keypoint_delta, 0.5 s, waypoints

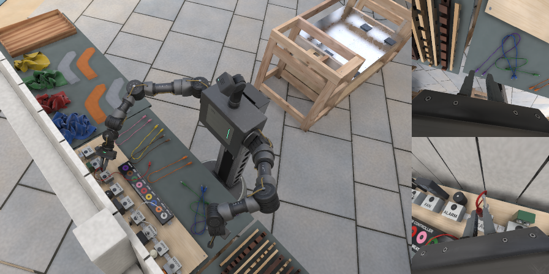R -462 1612 826, -22 70 -68, -95 0 31, 12. L 220 1504 453, 22 94 26, -76 0 65, 27. Base. Camera 1745, 8 83 56, 100 -9 0

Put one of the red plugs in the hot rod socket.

R498527496486499503509499496 L501500501
